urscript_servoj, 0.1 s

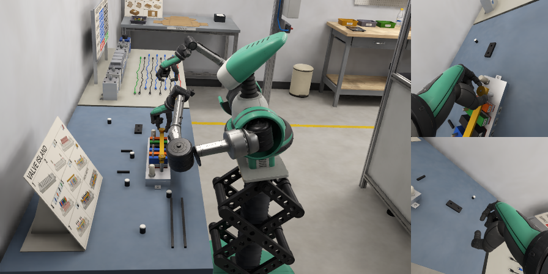R joints 116 105 -72 123 94 -86 19, 380 -419 224, 0 2 -100, 100 0 0, 16, tips 17 25 106, 17 68 108, 7 44 74, -10 40 66, -21 39 59. L joints 85 13 -69 114 53 -89 51, 403 -128 109, 0 0 -100, -76 65 0, 15, tips 17 -25 124, 15 -65 126, 7 -44 70, -10 -42 62, -21 -41 57. Torso joints 213. Base. Camera 421 1564 897, -11 -89 -44, -99 9 7
servoj([2.0311, 1.8384, -1.2594, 2.1431, 1.6429, -1.4943, 0.3274]) # right
rq_move(213) # right
set_thumb([0.017, 0.025, 0.106]) # right
set_index([0.017, 0.068, 0.108]) # right
set_middle([0.007, 0.044, 0.074]) # right
set_ring([-0.010, 0.040, 0.066]) # right
set_little([-0.021, 0.039, 0.059]) # right
servoj([1.4798, 0.2228, -1.2055, 1.9847, 0.9261, -1.5595, 0.8882]) # left
rq_move(216) # left
set_thumb([0.017, -0.025, 0.124]) # left
set_index([0.015, -0.065, 0.126]) # left
set_middle([0.007, -0.044, 0.070]) # left
set_ring([-0.010, -0.042, 0.062]) # left
set_little([-0.021, -0.041, 0.057]) # left
set_torso([0.213])
set_base([0.000, 0.000, 0.0000])

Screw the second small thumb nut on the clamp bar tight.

set_middle([0.007, 0.044, 0.073]) # right
servoj([1.4799, 0.2231, -1.2053, 1.9856, 0.9263, -1.5599, 0.8883]) # left
rq_move(255) # left
set_thumb([0.018, -0.042, 0.120]) # left
set_index([0.018, -0.047, 0.122]) # left
set_little([-0.021, -0.041, 0.056]) # left
set_base([0.000, 0.000, -0.0001])
